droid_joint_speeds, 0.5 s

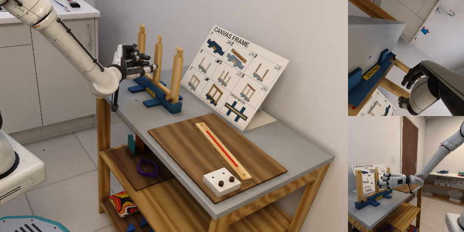R joints 23 7 136 -29 -74 -40, 677 -86 152, 96 -29 -4, 29 96 1, 35, tips 21 39 176, 33 95 178, 9 95 178, -14 57 94, -30 56 85. Torso joints 374. Base. Camera -251 -862 671, 70 48 -52, 61 -79 10

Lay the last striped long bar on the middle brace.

[0.45, -0.22, -0.10, -0.74, 0.18, 1.25, 0.67, 0.000, -0.005, 0.000, 0.000, 0.005, 0.000, 0.000, 0.005, 0.000, 0.000, 0.000, 0.000, 0.000, 0.000, 0.000, 0.000, 0.000, 0.000, 0.000]
